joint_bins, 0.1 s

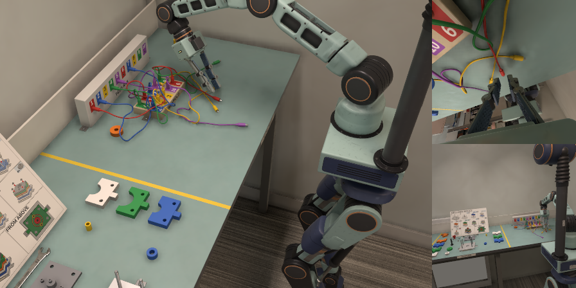R joints 18 63 15 53 -7 104 11, 516 -86 984, -59 17 -79, -29 -96 1, 22. Torso joints 406. Base. Camera 27 1138 1928, 27 -69 -68, -93 -36 0

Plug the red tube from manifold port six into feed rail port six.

127 129 128 130 126 126 126 40 128 128 128 128
